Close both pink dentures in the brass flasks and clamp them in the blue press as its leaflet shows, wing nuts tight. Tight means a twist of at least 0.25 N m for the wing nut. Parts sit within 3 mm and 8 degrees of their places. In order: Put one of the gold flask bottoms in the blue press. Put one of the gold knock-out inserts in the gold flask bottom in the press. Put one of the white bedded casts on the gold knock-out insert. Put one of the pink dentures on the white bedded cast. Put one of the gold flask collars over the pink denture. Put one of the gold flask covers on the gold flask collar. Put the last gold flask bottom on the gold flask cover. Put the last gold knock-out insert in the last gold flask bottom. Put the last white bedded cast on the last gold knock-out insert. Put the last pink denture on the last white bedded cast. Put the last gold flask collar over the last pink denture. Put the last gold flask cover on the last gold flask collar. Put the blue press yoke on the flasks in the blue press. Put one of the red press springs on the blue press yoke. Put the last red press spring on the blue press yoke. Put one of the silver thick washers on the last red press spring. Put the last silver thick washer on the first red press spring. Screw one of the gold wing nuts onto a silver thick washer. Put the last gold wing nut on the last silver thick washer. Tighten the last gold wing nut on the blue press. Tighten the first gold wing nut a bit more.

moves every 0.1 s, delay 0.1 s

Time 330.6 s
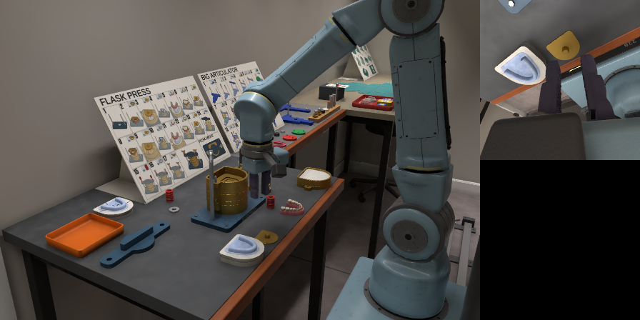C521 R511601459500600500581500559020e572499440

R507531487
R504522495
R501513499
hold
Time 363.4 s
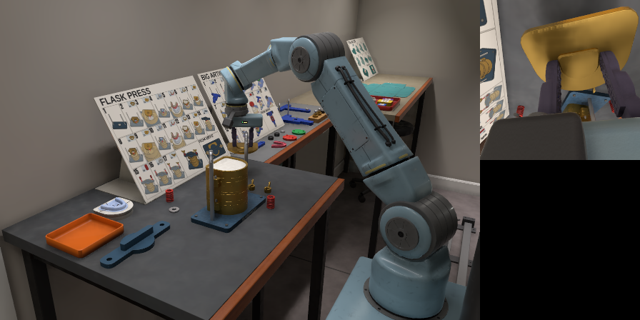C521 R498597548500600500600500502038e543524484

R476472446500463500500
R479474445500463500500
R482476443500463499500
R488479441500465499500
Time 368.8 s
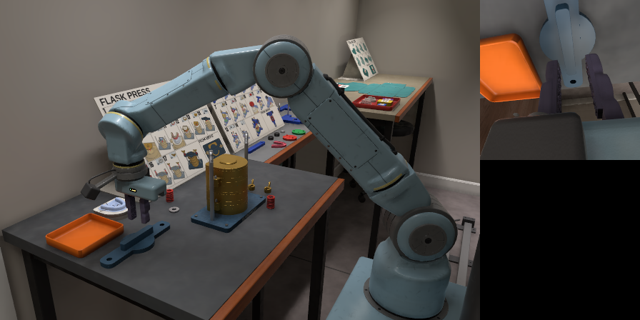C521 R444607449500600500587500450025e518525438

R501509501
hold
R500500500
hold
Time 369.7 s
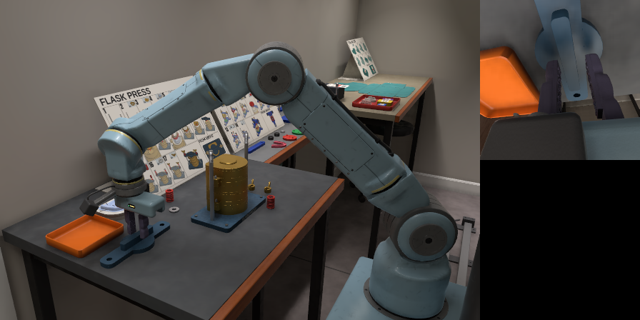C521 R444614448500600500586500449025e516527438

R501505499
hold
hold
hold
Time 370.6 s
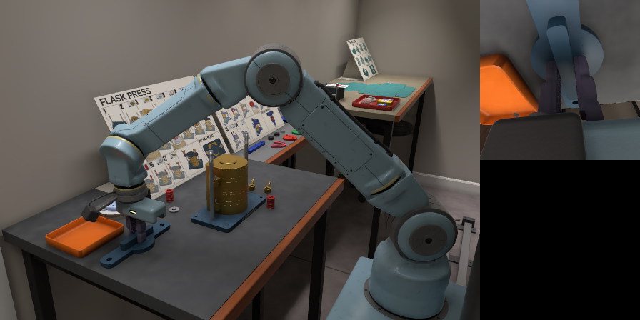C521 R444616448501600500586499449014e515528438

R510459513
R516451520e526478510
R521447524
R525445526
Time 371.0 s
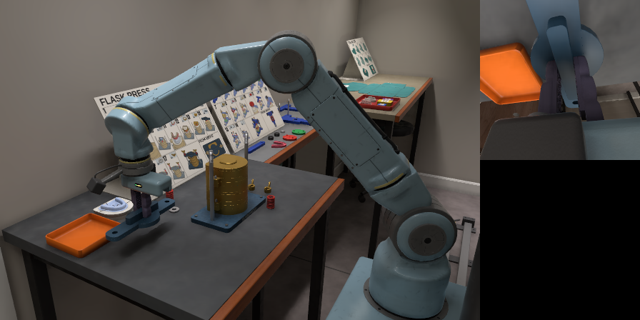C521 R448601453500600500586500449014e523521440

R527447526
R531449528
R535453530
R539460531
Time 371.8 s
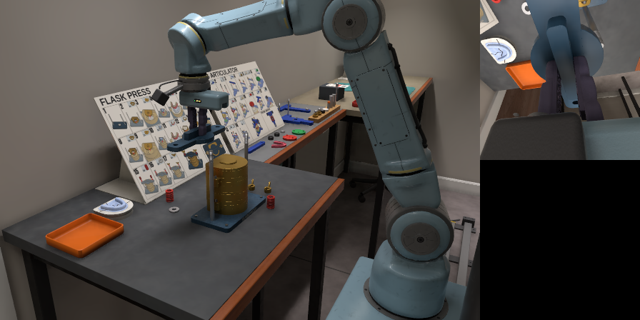C521 R479566478500600500586500449014e552504444

R533505520
R519509511
R509509505
R502505501
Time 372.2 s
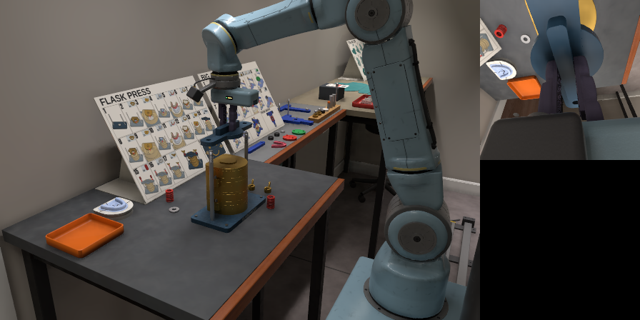C521 R493567486500600500586500449014e561502444

hold
hold
hold
R500499500
R500501500
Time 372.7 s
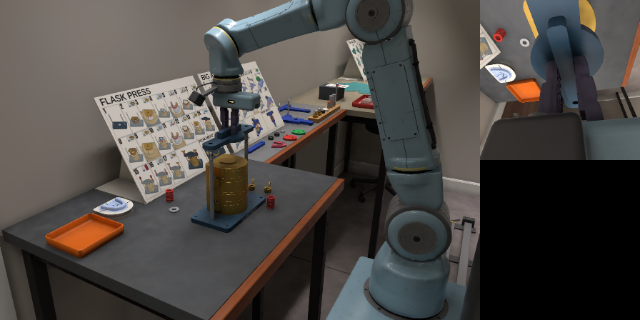C521 R494569487500600500586500449014e561502444

R500503500
R501504499
R501503499
R500503500
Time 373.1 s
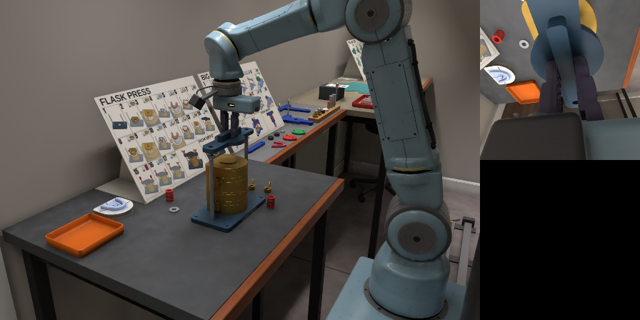C521 R494571487500600500586500448014e561502445

R500504500
R500504500
R500503500
R500503500
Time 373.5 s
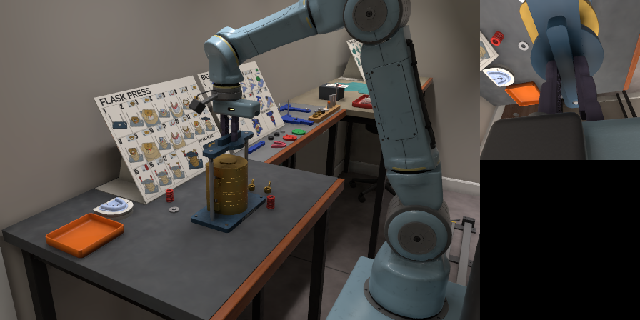C521 R494574487500600500586500449014e560502445

R501504500
R501504500
R500503500
R500503500
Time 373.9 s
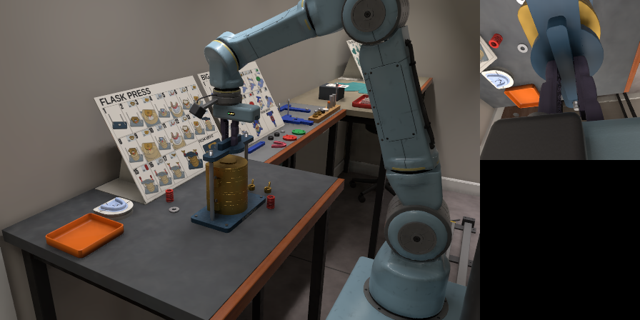C521 R494576487500600500586500449014e559502445

R500504499
R500504499
R500503500
R501503500
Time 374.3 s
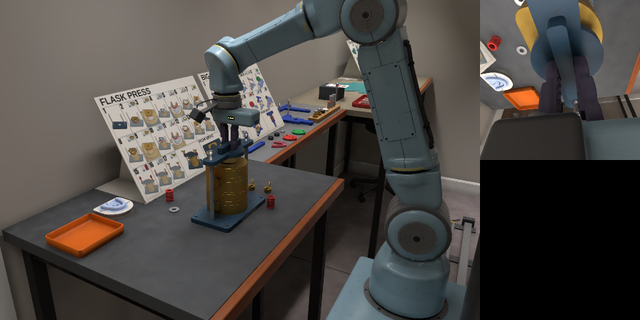C521 R494579487500600500586500449014e559502445

R501504500
R500504500
R500504500
R500504500
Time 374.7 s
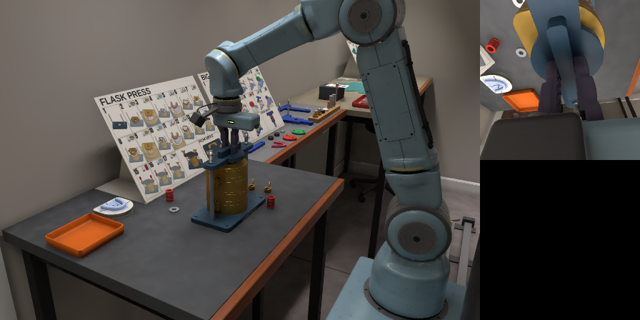C521 R494581487500600500586500449014e558503446

R500503500
R500503500
R501504499
R501504499
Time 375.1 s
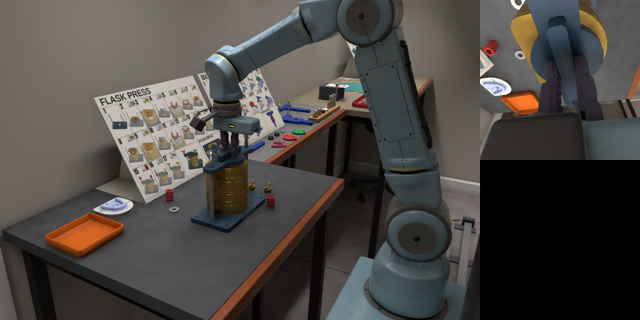C521 R494584487500600500586500449014e557503446

R500503500
hold
R500498500
hold
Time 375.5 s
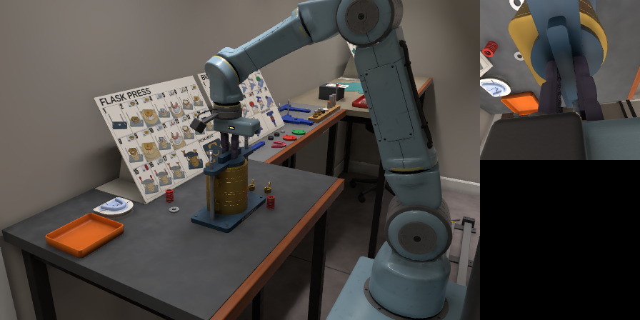C521 R494584487500600500586500449014e557503446

hold
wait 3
R500500500500500500510
R500500500500500500508
hold
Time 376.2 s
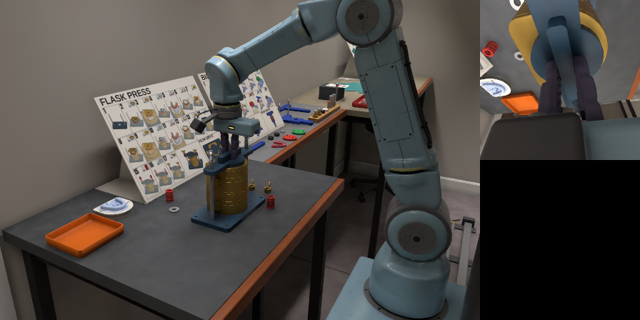C521 R494584487500600500586500449015e557503446

hold
R500500500
R499500501
R498496501
R499490500
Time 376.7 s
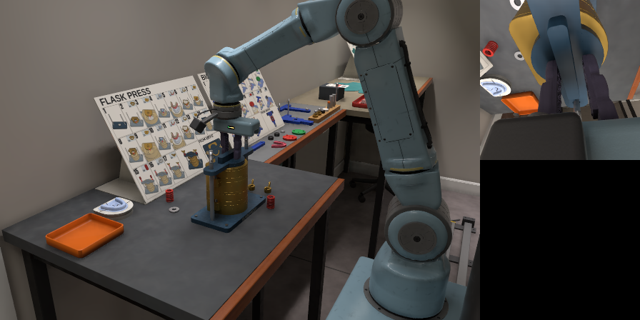C521 R494584487500600500586500449022e557503446

R504485500500499500500
R510484501500497500500
R519488501500490500507
R530494501500480500500
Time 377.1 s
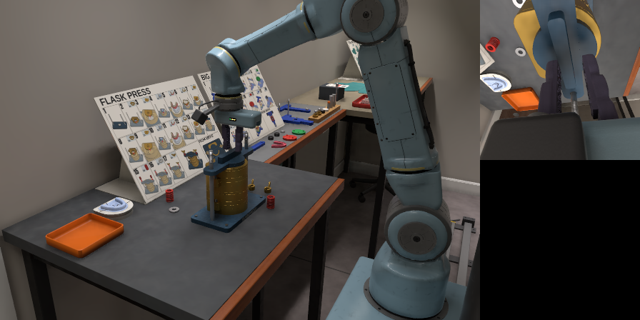C521 R495579487500600500587500450022e560502445

R536503502500471500500
R536514502500465500500
R530525501500462499500
R523533501500461499500
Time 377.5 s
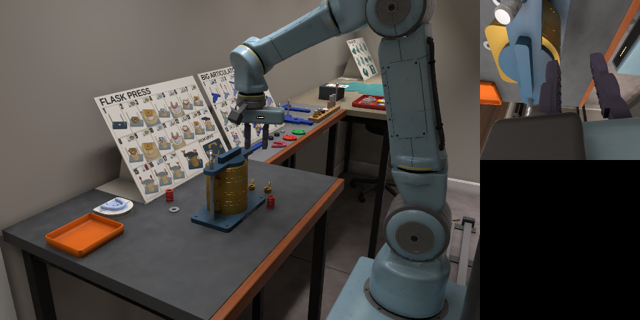C521 R509580488500600500599500488029e570499442

R516538501500461499500
R512540501500461500500
R508540500500465500500
R506538501500473500500
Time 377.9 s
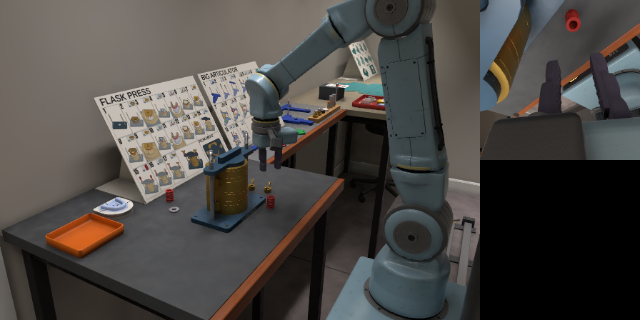C521 R517596488500600500589500546029e569500445

R503533501500482500500
R501523500500492500500
R500513500
hold
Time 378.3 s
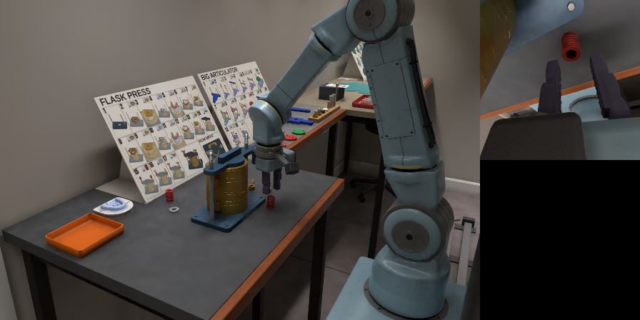C521 R519610488500600499572500569029e562502450

R500501500
hold
hold
R500506500
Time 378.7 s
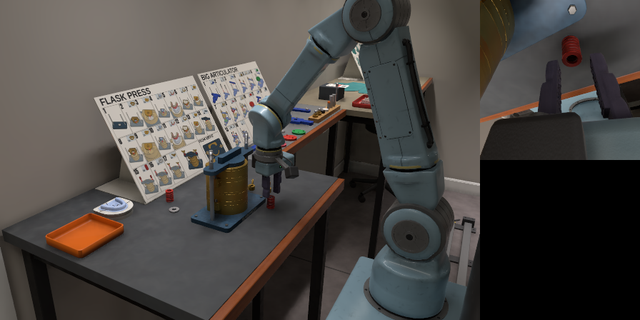C521 R519611488500600500572500569029e561503451

R501513500
R501515500
R502512501500500501471
R501506501
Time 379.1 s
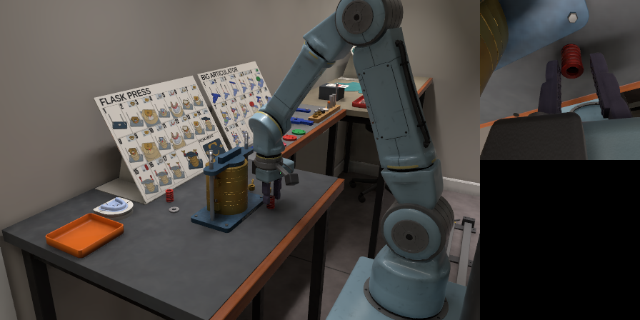C521 R519616488500600500572500569029e559504453

R500502500500500500500
hold
R500499500
R500493501
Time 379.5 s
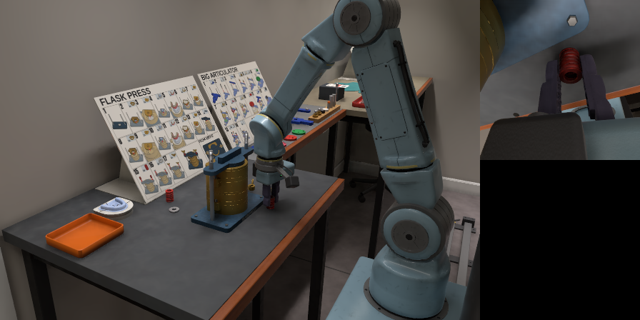C521 R519617488500600500572500569020e558504454

R501484501
R502471500
R501459500500501500500
R499448501500502500500
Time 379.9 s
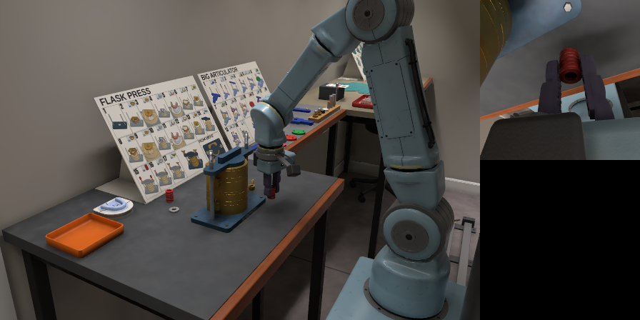C521 R520608488500600500573500569020e563502450

R495441504500503499500
R490439507500504499500
R484442511500504500500
R477449517499503500500
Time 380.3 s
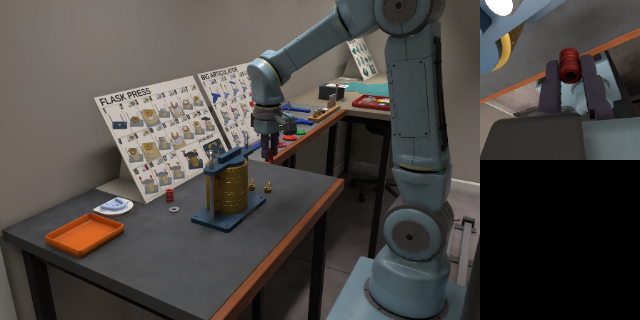C521 R517583491500600500576500565020e573499443

R471459522499502500500
R471475523
R478489518500501500500
R486501511
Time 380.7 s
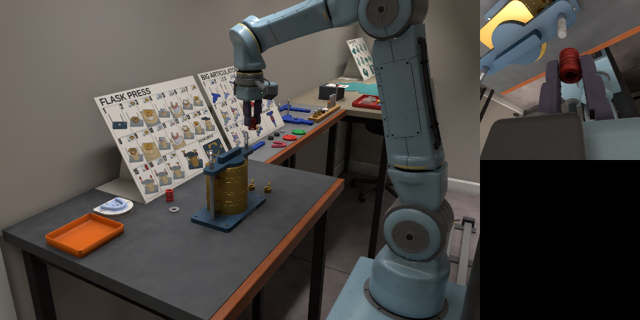C521 R506567499500600499578500563020e567500447

R494508505
R499507502
hold
hold
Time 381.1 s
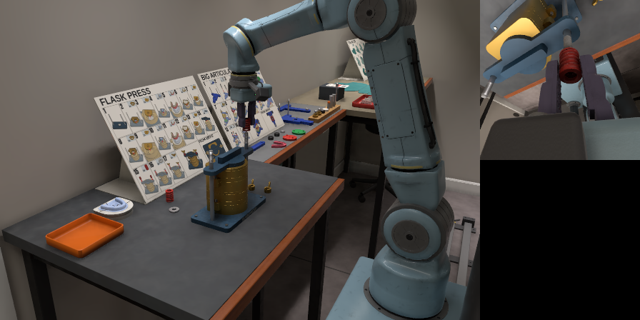C521 R504569501500600499578500563020e563502450

hold
R500501499
R500503499500500501500
R500504499
R501505499
R500505500
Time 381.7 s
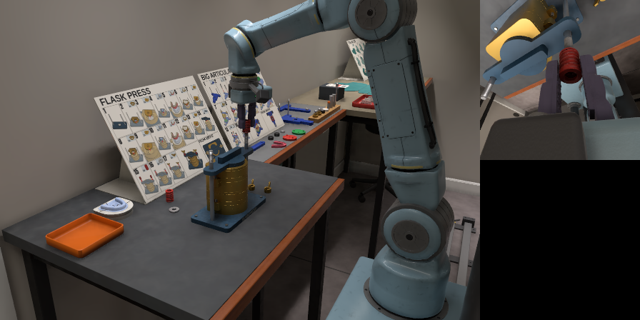C521 R504571501499600499578501562020e564502449

R500505500
R500506500
R500506500
R500506500
